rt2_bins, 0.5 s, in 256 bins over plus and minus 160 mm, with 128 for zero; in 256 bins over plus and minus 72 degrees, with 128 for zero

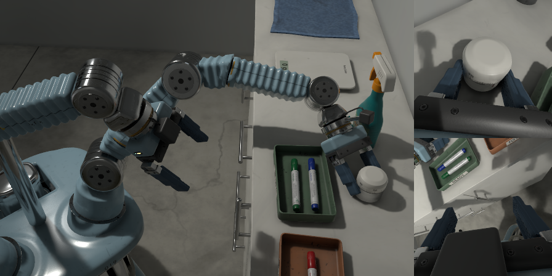R 412 228 185, 37 49 -79, 48 -83 -29, 94. L 599 574 20, 82 -16 -54, -19 -98 0, 61. Camera 858 -101 796, -54 45 -71, 64 77 -1

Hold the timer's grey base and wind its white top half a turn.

0 128 128 128 128 128 128 0 128 127 127 128 128 128 42
